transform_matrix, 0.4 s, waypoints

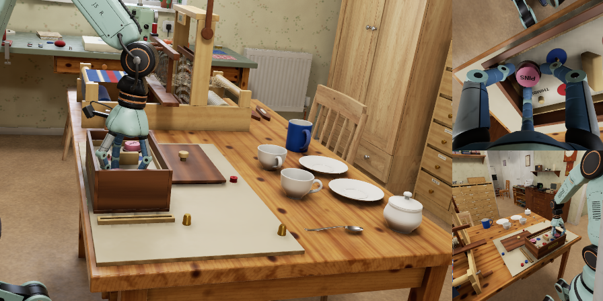R 274 -154 92, -14 -2 -99, 90 43 -13, 49, tips 0 -32 146, 28 16 146, -28 16 146. Base. Camera -51 -1200 524, 47 83 -31, 88 -45 12
matrix: -0.424 0.895 -0.137 0.274 0.905 0.426 -0.016 -0.154 0.044 -0.131 -0.990 0.092; gripper: 0.049; thumb: 0.000 -0.032 0.146; index: 0.028 0.016 0.146; middle: -0.028 0.016 0.146
base: 0.000 0.000 0.000

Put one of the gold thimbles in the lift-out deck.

matrix: -0.424 0.895 -0.137 0.280 0.905 0.426 -0.016 -0.161 0.044 -0.131 -0.990 0.127; thumb: 0.000 -0.033 0.146
